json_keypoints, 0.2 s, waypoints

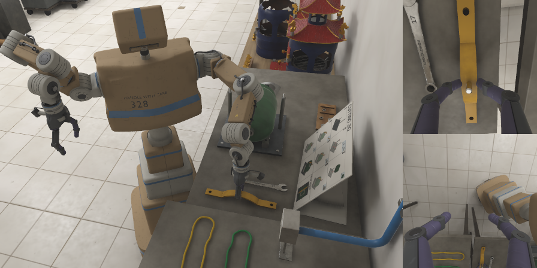R 331 -323 334, -3 0 -100, -88 48 3, 69, tips 0 -44 146, 0 43 147. L 497 246 44, 0 0 -100, 84 -54 0, 23, tips 0 19 146, 0 -21 146. Base. Camera 1260 -55 1066, -74 16 -65, 26 97 -6
{"right": {"points": [335.5, -322.8, 453.8, 370.6, -344.4, 332.6, 292.2, -301.5, 335.2], "thumb": [0.0, -43.5, 145.7], "index": [0.0, 42.5, 146.6]}, "left": {"points": [497.4, 245.8, 163.9, 515.7, 234.3, 43.9, 479.1, 257.7, 43.9], "thumb": [0.0, 18.9, 145.8], "index": [0.0, -21.2, 146.2]}, "base": [0.0, 0.0, 0.000]}

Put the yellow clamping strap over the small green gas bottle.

{"right": {"points": [335.0, -323.3, 454.0, 370.3, -345.0, 332.8, 291.7, -302.0, 335.3], "thumb": [0.0, -43.7, 145.7], "index": [0.0, 42.8, 146.6]}, "left": {"points": [497.4, 245.4, 196.9, 509.8, 237.5, 76.9, 484.9, 253.4, 76.9], "thumb": [0.0, -4.6, 135.0], "index": [0.0, 12.8, 129.3]}, "base": [-0.2, 0.5, -0.001]}
